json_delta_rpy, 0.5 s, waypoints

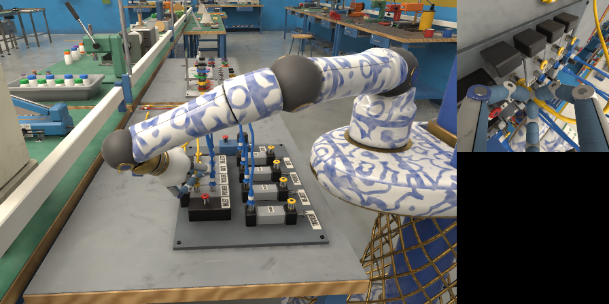R 518 35 892, -49 -63 -60, -43 -43 79, 10, tips 0 -14 131, 12 6 132, -11 6 132. Base. Camera 479 742 1309, -5 -89 -45, -100 6 -1

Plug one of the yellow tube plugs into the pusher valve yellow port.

{"arm": {"position": {"x": 1.0, "y": 0.4, "z": -2.9}, "rotation": {"roll": 10.1, "pitch": -7.9, "yaw": -3.0}, "grip": 0.00, "thumb": {"thumb_x": 0.0, "thumb_y": 1.3, "thumb_z": -0.2}, "index": {"index_x": -8.4, "index_y": -2.8, "index_z": -5.5}, "middle": {"middle_x": 9.0, "middle_y": -3.4, "middle_z": -6.1}}, "base": {"forward": -0.1, "left": -0.2, "turn_left": 0.0}}
